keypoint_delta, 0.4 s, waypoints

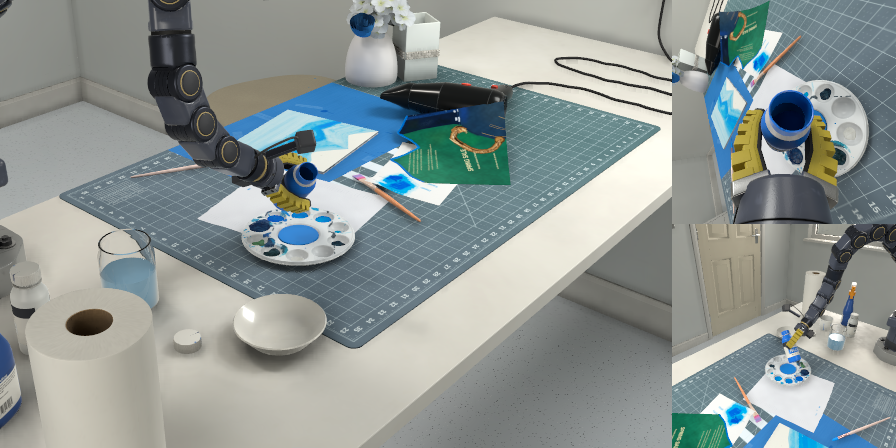R -48 613 1204, 59 56 57, 6 68 -73, 42. Camera 715, 1 49 87, 100 -1 0

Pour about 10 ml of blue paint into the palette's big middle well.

R492516541484501509472498534
